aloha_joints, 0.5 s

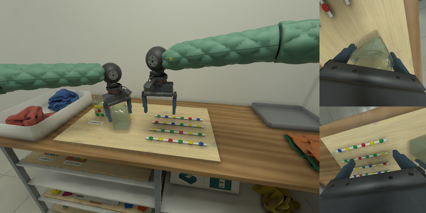R joints 117 8 -102 96 -65 82 -105, 662 200 974, 1 -3 -100, -14 99 -3, 110. L joints 126 68 -122 115 103 -82 103, 678 409 906, 4 -6 -100, -86 50 -6, 100. Torso joints 475. Camera 149 34 1264, 85 27 -45, 31 -95 0
[2.200, 1.181, -2.131, 2.006, 1.796, -1.436, 1.792, 0.91, 2.037, 0.145, -1.783, 1.683, -1.140, 1.423, -1.826, 1.00, 0.475]

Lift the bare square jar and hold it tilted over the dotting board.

[2.210, 1.309, -2.101, 2.028, 1.850, -1.215, 2.222, 0.82, 2.036, 0.146, -1.783, 1.682, -1.140, 1.423, -1.828, 1.00, 0.474]
